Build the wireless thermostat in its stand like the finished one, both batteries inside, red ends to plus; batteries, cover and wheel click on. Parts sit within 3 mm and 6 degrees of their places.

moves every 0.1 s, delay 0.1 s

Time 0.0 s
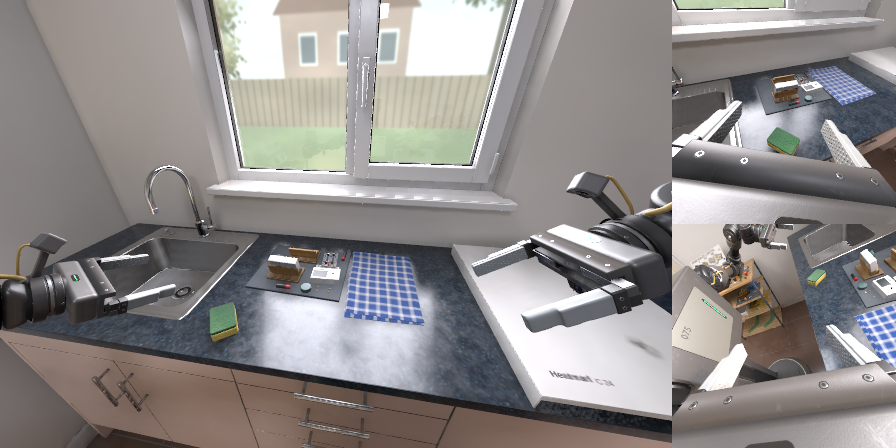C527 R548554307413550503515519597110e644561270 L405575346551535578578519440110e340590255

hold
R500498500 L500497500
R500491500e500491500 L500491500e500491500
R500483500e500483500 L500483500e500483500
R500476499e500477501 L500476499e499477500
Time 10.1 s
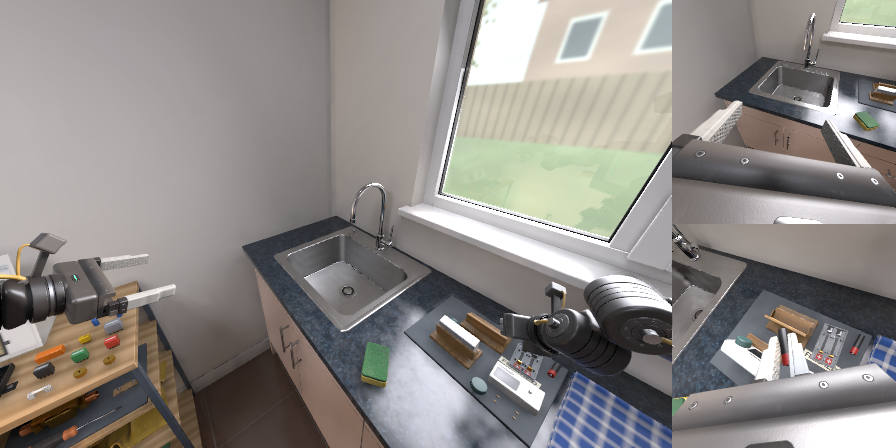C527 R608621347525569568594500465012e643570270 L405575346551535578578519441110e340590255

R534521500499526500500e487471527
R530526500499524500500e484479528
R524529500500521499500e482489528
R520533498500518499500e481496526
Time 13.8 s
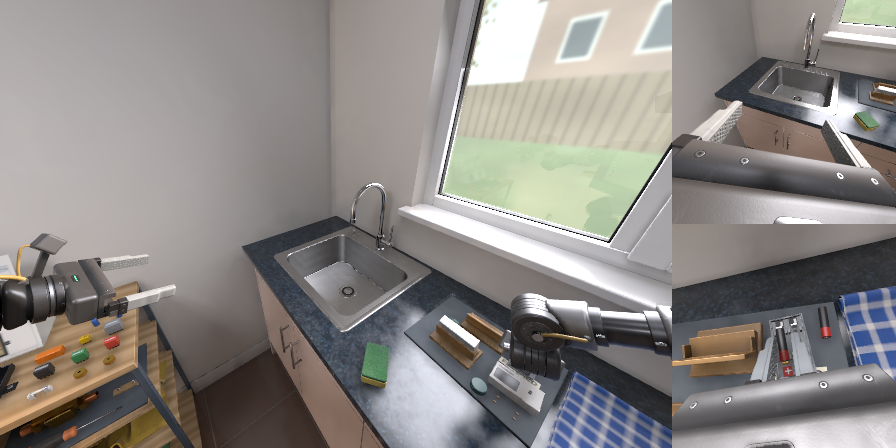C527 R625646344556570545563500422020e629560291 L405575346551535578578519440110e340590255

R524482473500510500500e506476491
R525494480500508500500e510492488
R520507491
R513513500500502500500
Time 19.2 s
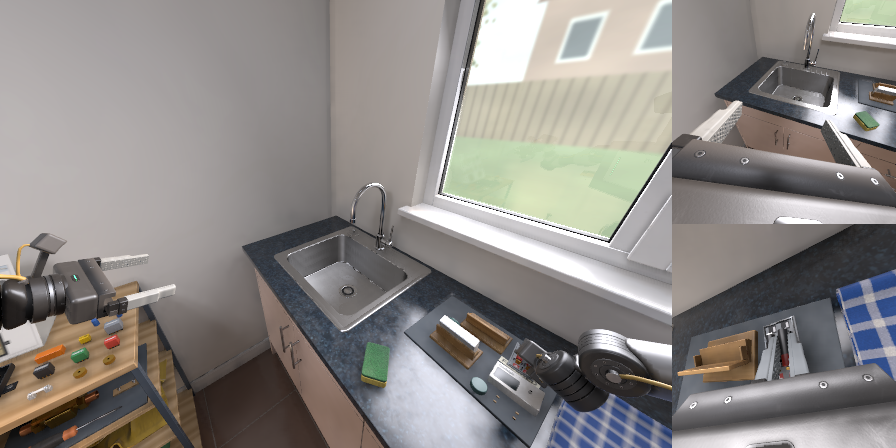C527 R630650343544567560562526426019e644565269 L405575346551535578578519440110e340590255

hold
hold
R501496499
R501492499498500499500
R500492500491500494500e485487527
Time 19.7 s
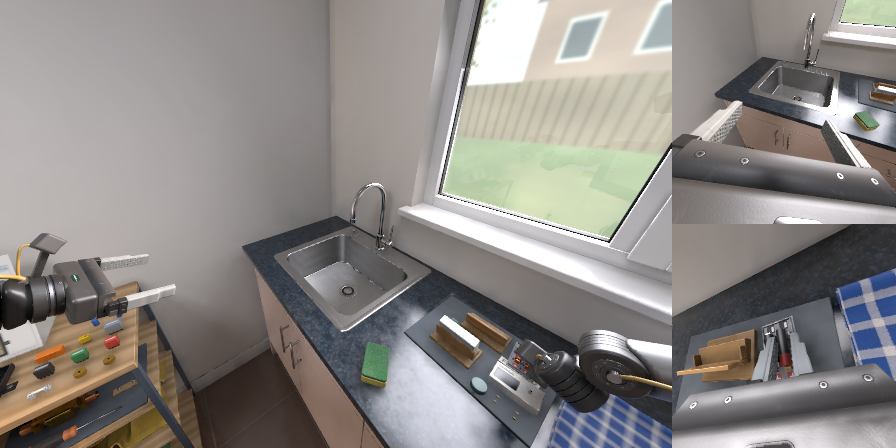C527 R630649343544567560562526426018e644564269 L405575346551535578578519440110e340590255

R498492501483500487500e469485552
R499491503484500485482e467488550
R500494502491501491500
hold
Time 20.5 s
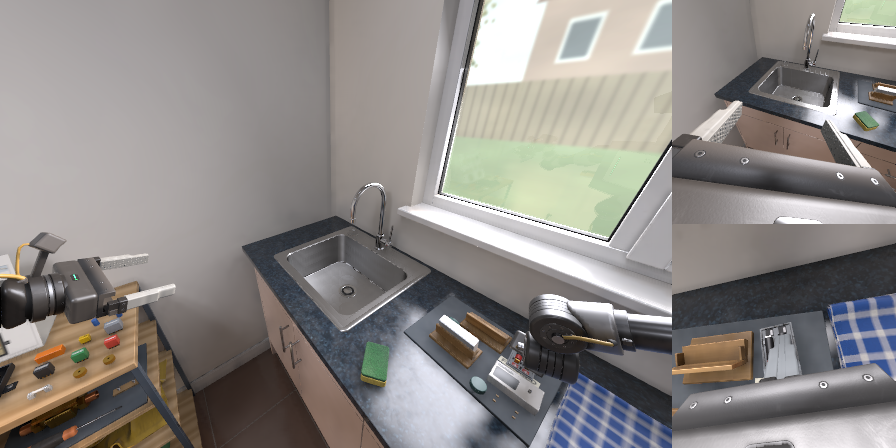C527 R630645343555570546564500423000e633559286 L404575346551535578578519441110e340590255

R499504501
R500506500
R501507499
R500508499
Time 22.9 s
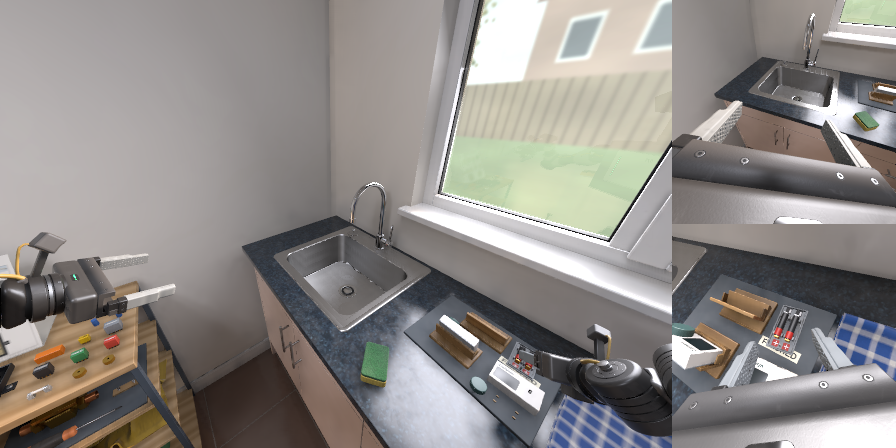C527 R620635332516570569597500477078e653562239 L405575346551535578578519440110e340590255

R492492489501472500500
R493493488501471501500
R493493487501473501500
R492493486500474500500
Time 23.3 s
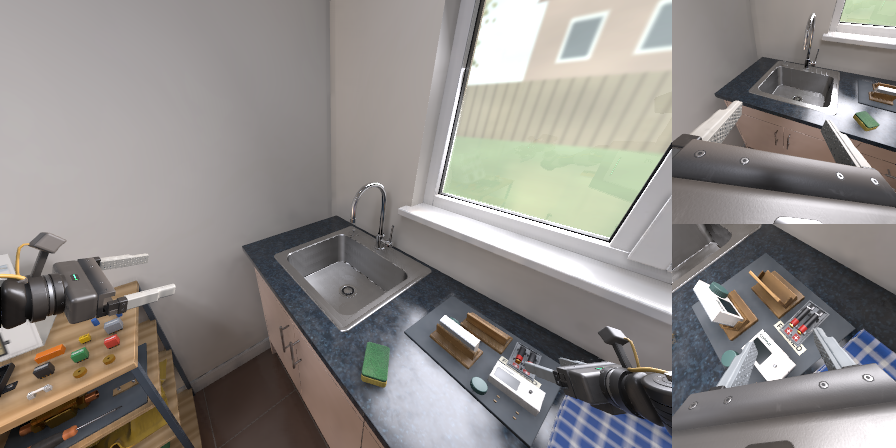C527 R616631327487570571598500518078e653563224 L405575346551535578578519440110e340590255

R492495487500476500500
R493497489500479501500
R493501491500482501500
R492504494500485500500
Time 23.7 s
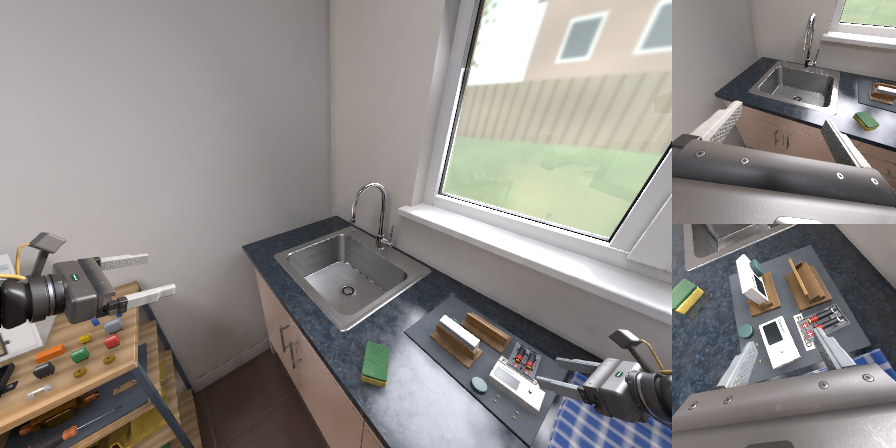C527 R613629322464569562587500550078e653562220 L405575346551535578578519440110e340590255

R492510498500490500500
R493514502500494500500
R496510503
hold
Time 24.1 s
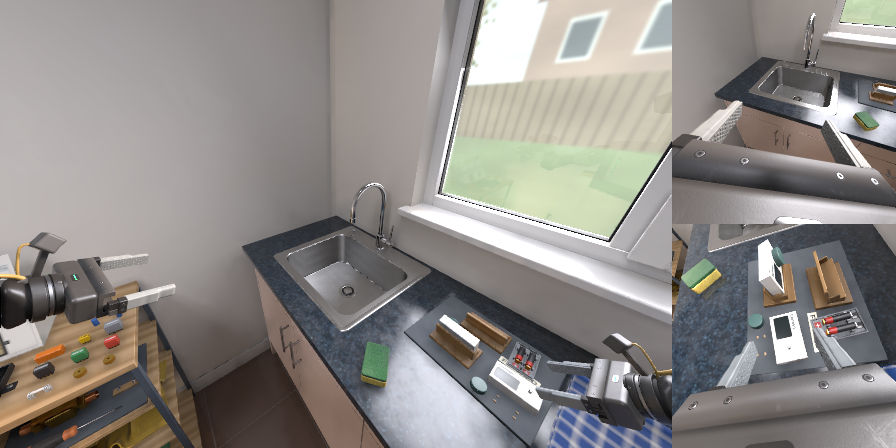C527 R610634321456569557579500561078e653563224 L405575346551535578578519440110e340590255

hold
R500500499
hold
hold
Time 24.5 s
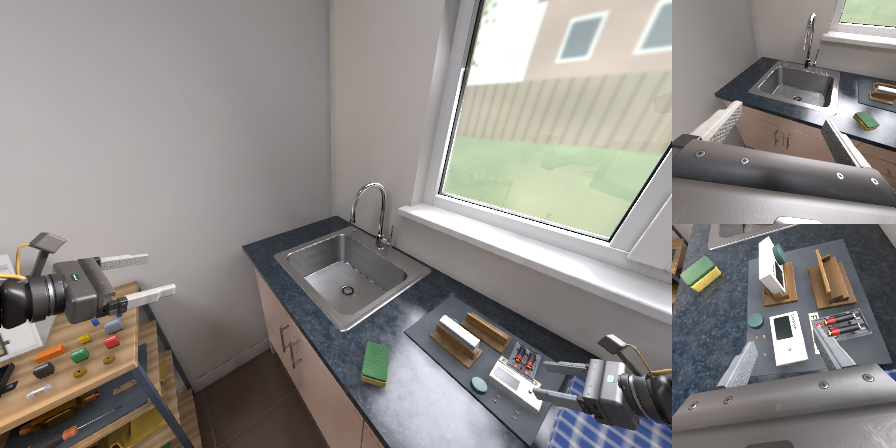C527 R610634322456569557579500561078e653563225 L405575346551535578578519440110e340590255

R499513503
R497525505499499500500
R494529508
R493528510e499502526
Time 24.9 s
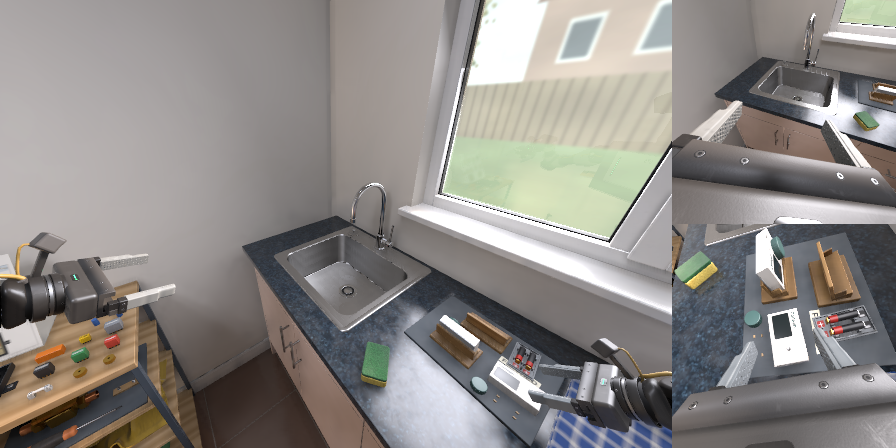C527 R609641323456570556579500562078e653564231 L405575346551535578578519440110e340590255

R493522510e499500524
R494515508e497504517
R495510505e499504509
R497507502e499503506
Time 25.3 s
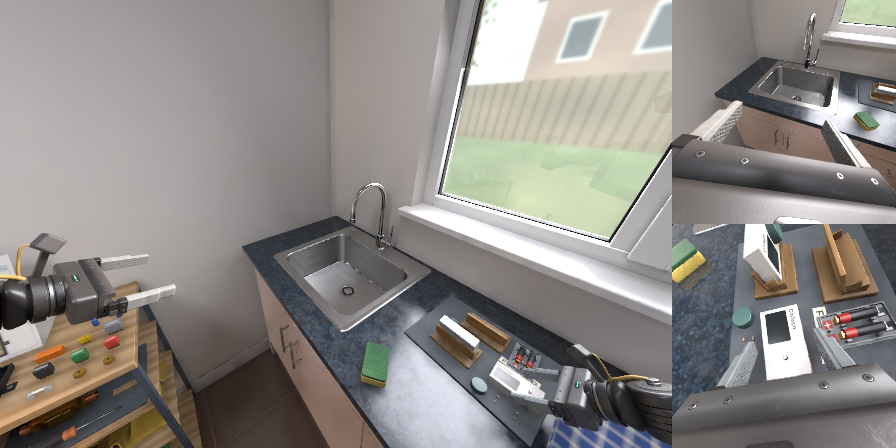C527 R606650327456570556579500562078e653565238 L405576346551535578578519440110e340590255

R499503501
hold
hold
R500499500500500500460
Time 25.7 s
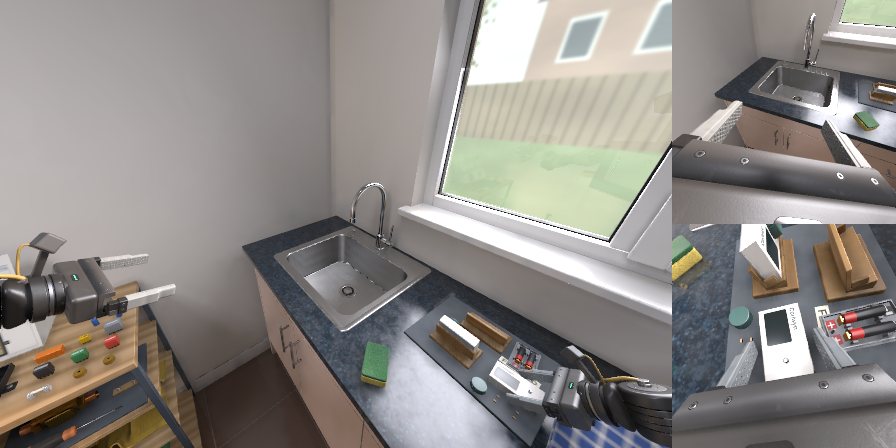C527 R606651327456570556579500562078e653565239 L405575346551535578578519440110e340590255

R500499500500500500460
R500500500500500500460
R500500500500500500460
R500500500500500500460
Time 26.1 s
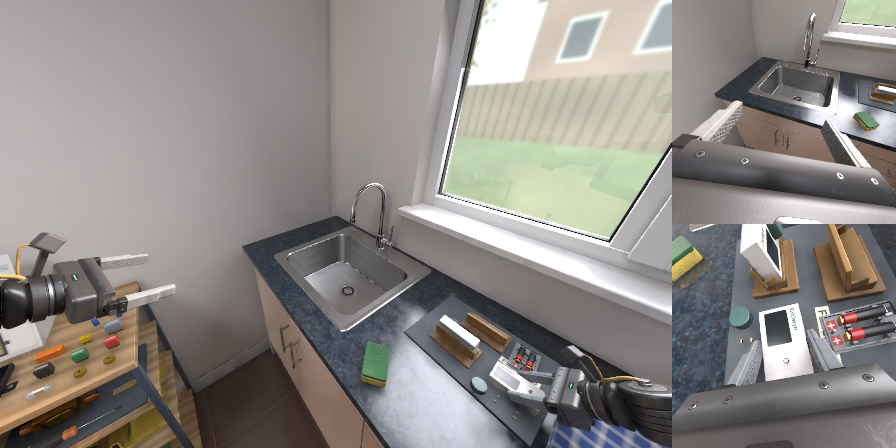C527 R606651327456570556579500562057e653565239 L405575346551535578578519440110e340590255

R500500500500500500490
R500500500500500500490
R500500500500500500490
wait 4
R502491501500505500500
R504483501500510500500
R506484502500517500500
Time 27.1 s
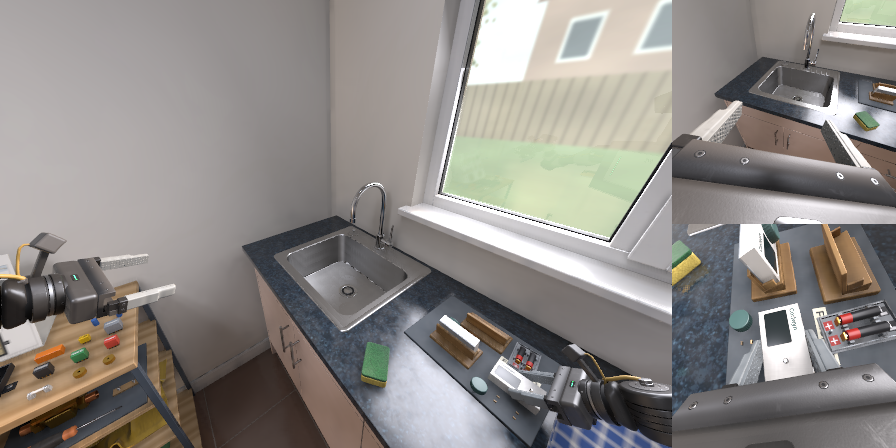C527 R607647327460570559583500556057e653565236 L405575346551535578578519440110e340590255

R508490502500523500500
R509495502500526500500
R510498502500527500500
R510499502500527500500
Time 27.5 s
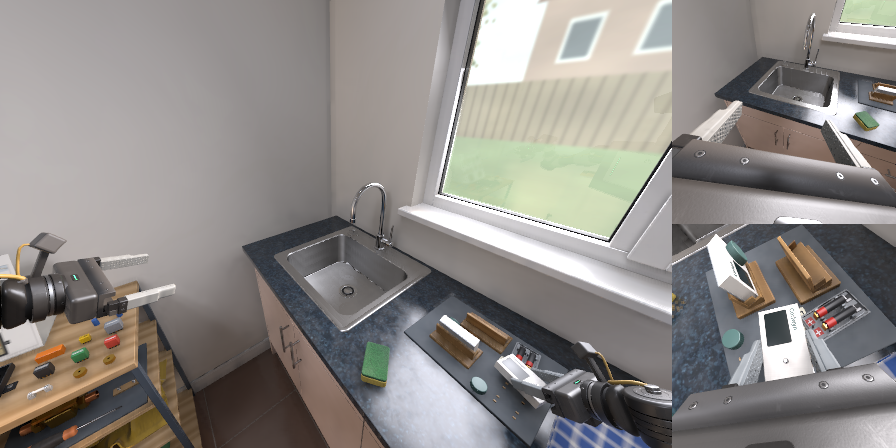C527 R610645328484570569597501522057e653565234 L405575346551535578578519440110e340590255

R509498502501527499500
R509498501500527499500
R509499500500527500500
R509500500500526500500
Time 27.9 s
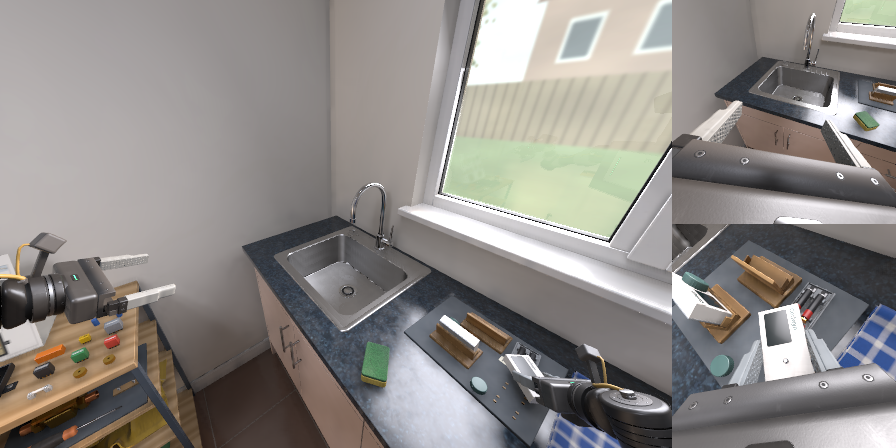C527 R614644329512570571598501482057e652566241 L405575346551535578578519440110e340590255

R508500499499524499500e490495544
R508499499499522499500
R507499499500519499500
R507500499500518499500
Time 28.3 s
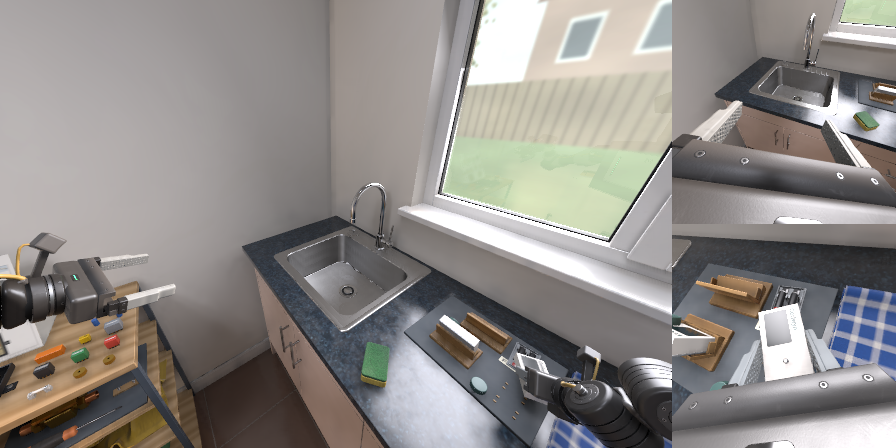C527 R617644328533570563588501453057e648563260 L405575346551535578578519441110e340590255

R508499500499518500500
R509498501499519499500e459482567
R509499501499517498500e458478558
R509498502500515498500e462477545
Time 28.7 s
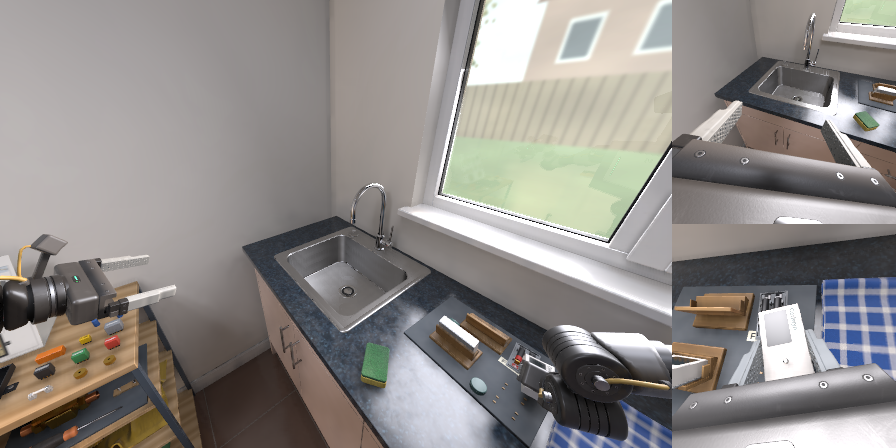C527 R619645328548570553574501433057e634558286 L405576346551535578578519441110e341591255

R509499503499512499500e474484528
R507499506499509499500e484488515
R505501504e491493508
R503501501500502500500e497499503
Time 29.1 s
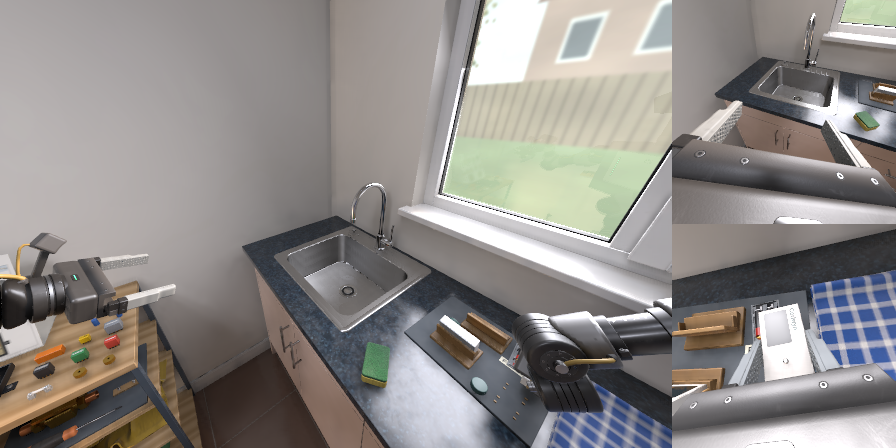C527 R622643330555570546564500423057e626552294 L405575346551535578578519440110e340590255

hold
hold
hold
R500499500
hold
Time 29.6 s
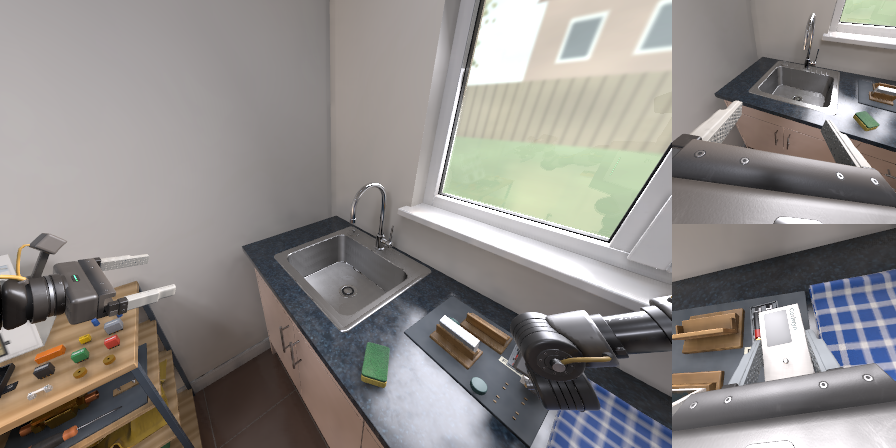C527 R622644330555570546564500423057e626552294 L405576346551535578578519440110e340590255

hold
hold
R503499510
R507499522
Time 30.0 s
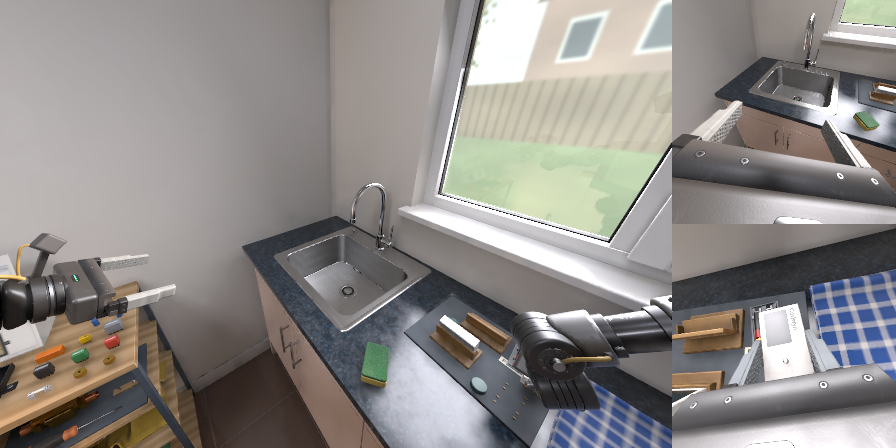C527 R623644332555569546564500423057e627552294 L405576346551535578578519440110e340590255

R508500527
R508501527
R506504521
R503508513
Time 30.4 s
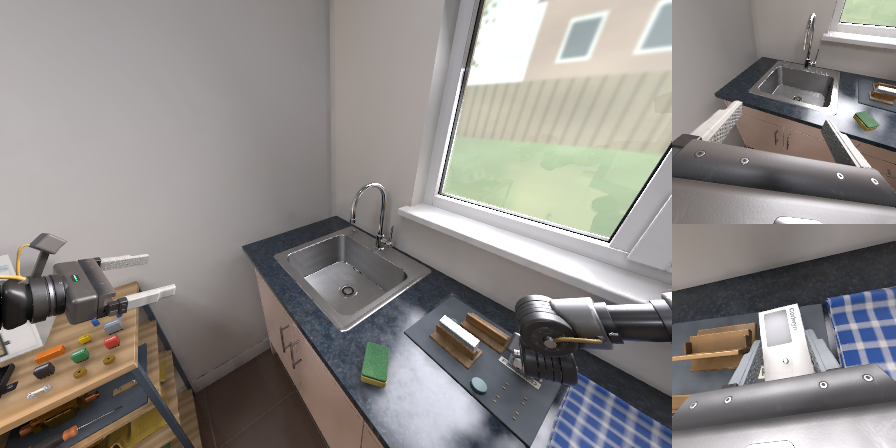C527 R626644342555570546564500423057e628553292 L405575346551535578578519440110e340590255

R501509507e502511499
R500509502e503512498
R501508500e503510498
R500507500
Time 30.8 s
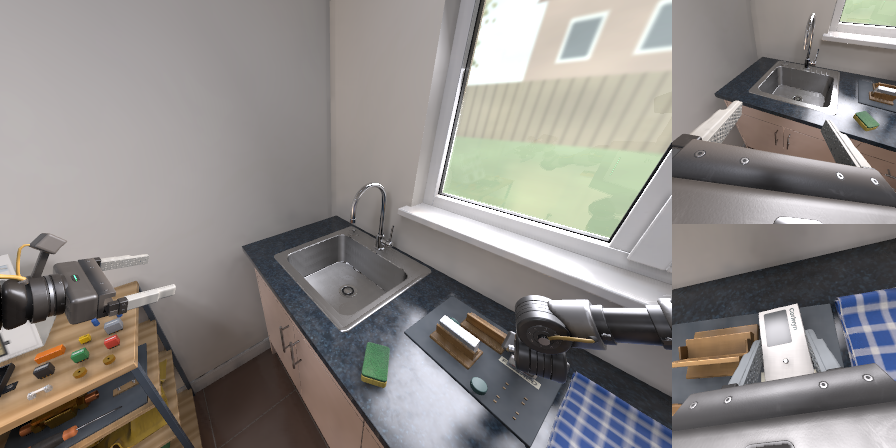C527 R627648344555570546564500423057e629557292 L405575346551535578578519440110e340590255

R500507500
R500507499e502508499
R500507499e503510497
R500510499e502512497
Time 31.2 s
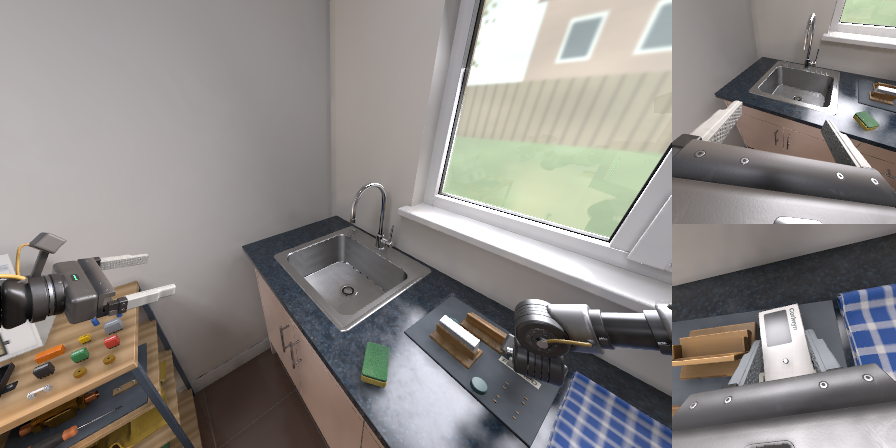C527 R627650345556569546564500423057e630560291 L405575346551535578578519440110e341590255

R500512499e501511498
R500514499
R500514499
hold
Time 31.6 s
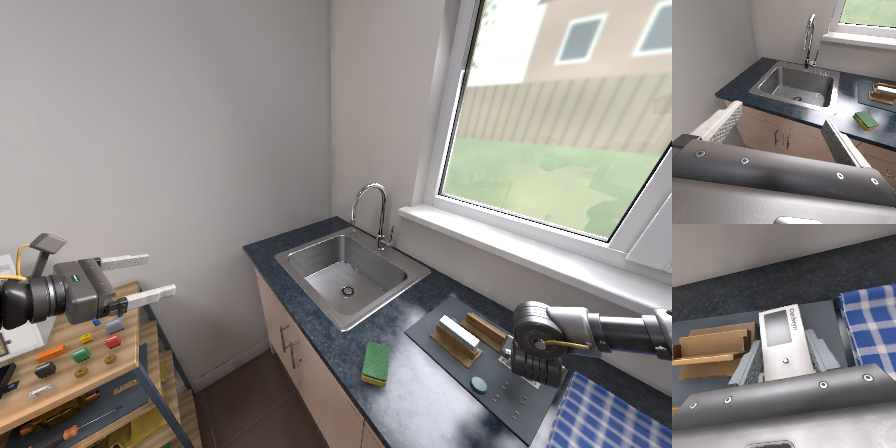C527 R628650345557568547564500423057e630562292 L405576346551535578578519441110e341590256

hold
R501507499
R501500499
R496493496498503502500
R488488492498506502500e484486517
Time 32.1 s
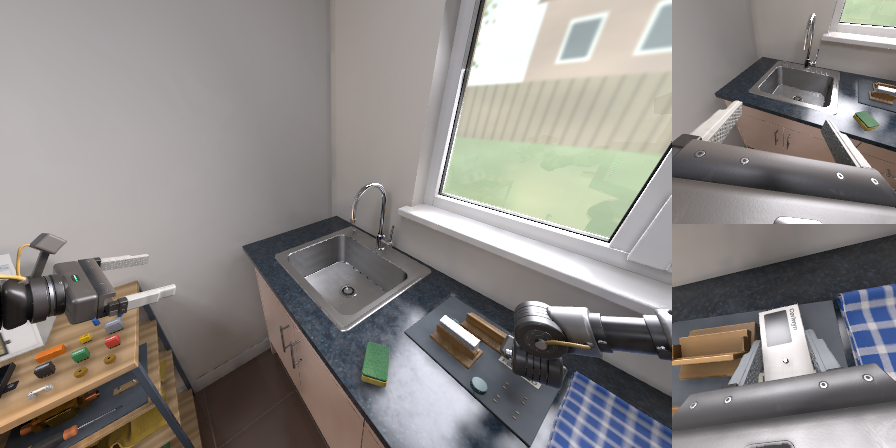C527 R627650344556569546563500423057e629561291 L405575346551535578578519440110e340590255

R480489488500510500500e465483532
R476494486500513499500e451482541
R477497487500513499500e446481539
R481498489500511499500e454484529
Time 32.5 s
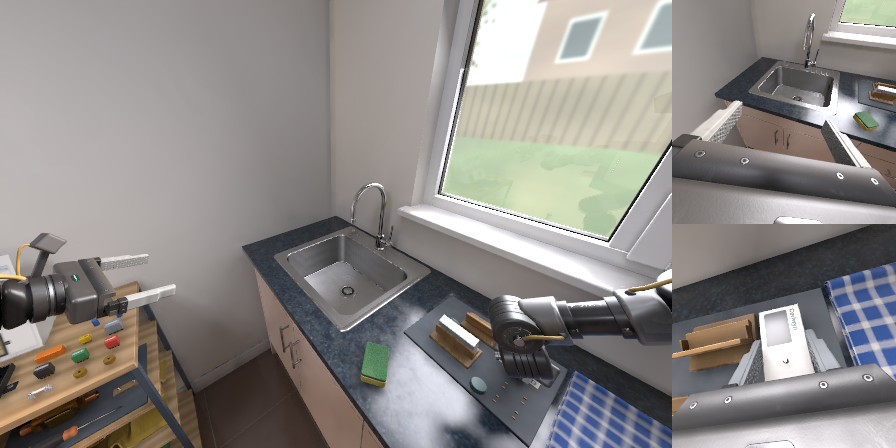C527 R618647339561570537551500414057e613554306 L405576346551535578578519441110e341590255

R488503491500508499500e469496518
R492506493500505500500e480501511
R496508495500503500500e487503507
R498506499e490500505
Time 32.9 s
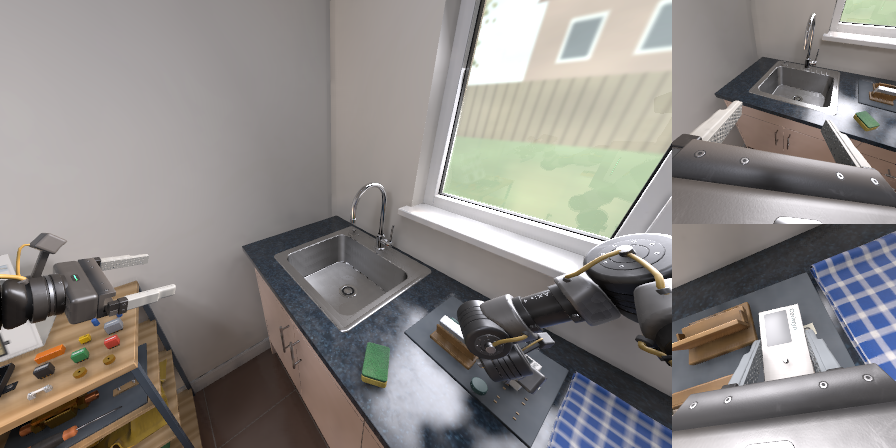C527 R613649336565570531542500409057e603553312 L405575346551535578578519440110e340590255

R499505500e491497504
R499504501e493497503
R500504500
hold
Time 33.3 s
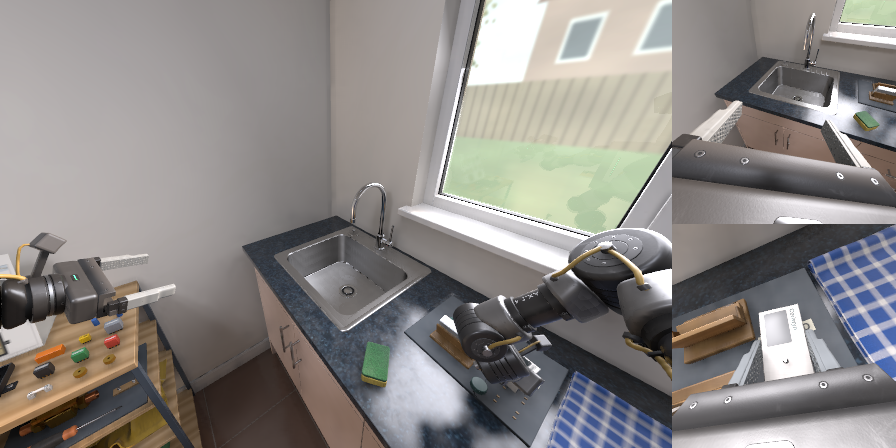C527 R613649336565569530542500409057e601551313 L405575346551535578578519440110e341590255

hold
hold
R501500500
R501497501
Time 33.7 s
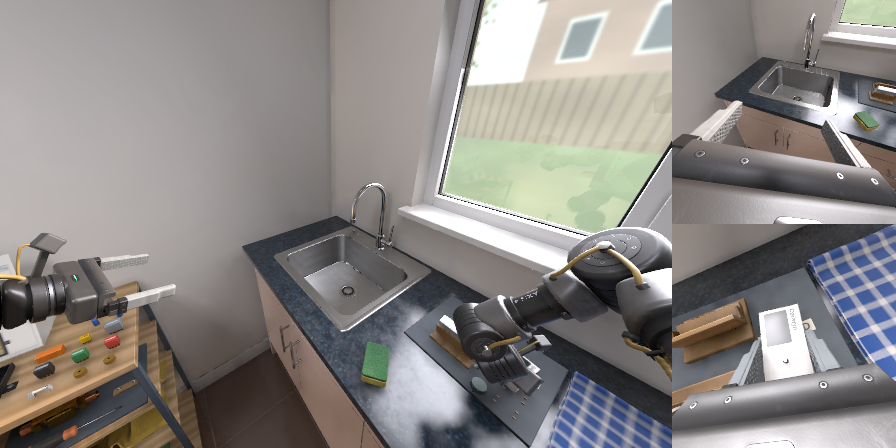C527 R613649336565570530542500409057e600551313 L405575346551535578578519440110e341590255

R504496503500498500500
R507496505500497500500
R509498505500497500500
R508501505500497500500
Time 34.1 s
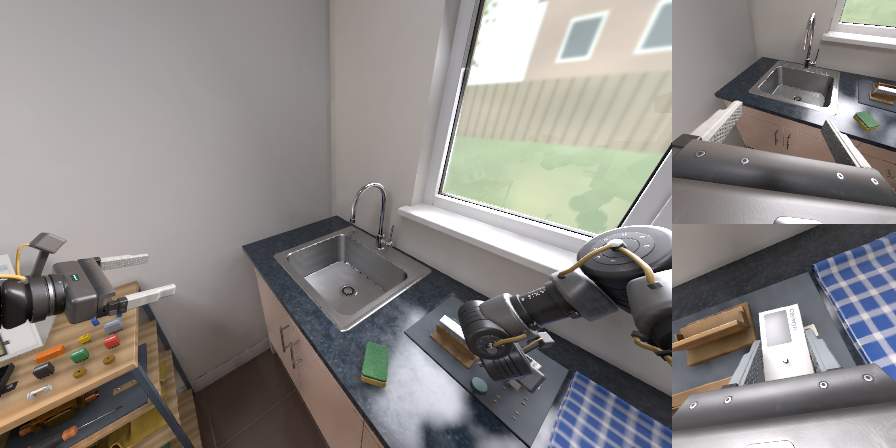C527 R615648338564570532545500411057e603550311 L405575346551535578578519440110e340590255

R505504504
R502506502500499500500
R500504500
R499503499
